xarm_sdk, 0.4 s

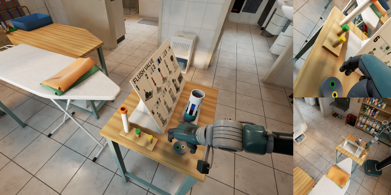R 390 -159 47, 11 -9 -99, 64 77 0, 75, tips 15 2 124, 24 92 125, 6 92 126, -10 40 66, -22 39 60. Base. Head -3 45. Camera 133 -8 576, 71 -3 -70, -5 -100 0
arm.set_servo_cartesian([390.3, -159.2, 47.5, -179.8, 8.2, 140.4])
arm.set_gripper_position(668)
arm.move_thumb(14.9, 1.6, 124.4)
arm.move_index(23.7, 91.6, 125.4)
arm.move_middle(6.2, 92.3, 125.7)
arm.move_ring(-9.7, 40.2, 66.0)
arm.move_little(-21.6, 38.7, 59.6)
base.move(0.0, 0.0, 0.0)
head.move(-2.9, 44.6)

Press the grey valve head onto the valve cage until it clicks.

arm.set_servo_cartesian([390.8, -159.3, 21.1, -179.8, 8.1, 140.9])
arm.set_gripper_position(529)
arm.move_thumb(15.0, 10.0, 124.4)
arm.move_index(23.6, 82.8, 125.3)
arm.move_middle(6.1, 83.6, 125.7)
arm.move_ring(-9.8, 40.1, 65.5)
arm.move_little(-20.6, 38.9, 59.1)
head.move(-2.7, 44.7)
